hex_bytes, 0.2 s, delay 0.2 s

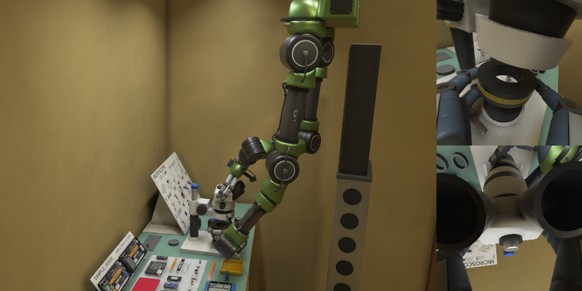R 31 572 1576, -52 86 -2, -7 -6 -100, 97, tips 0 -57 145, 12 57 147, -12 57 146. L 38 729 1567, -34 22 92, 93 -10 37, 74, tips 0 47 145, 12 -54 146, -12 -35 147. Base. Camera 1591, 1 23 97, 100 -3 0

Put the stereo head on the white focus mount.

8177EA82084A80985F57E80080080080080080080080080080080080080080080087F800800800800800800800800800800800800
